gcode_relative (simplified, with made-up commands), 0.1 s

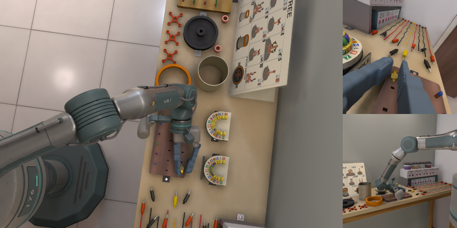R 607 121 36, 12 -92 -37, -99 -13 3, 15. Base. Camera 559 135 1301, 0 13 -99, 99 13 1

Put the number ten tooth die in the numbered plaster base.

G91 G1 X0.7 Y0.0 Z0.1
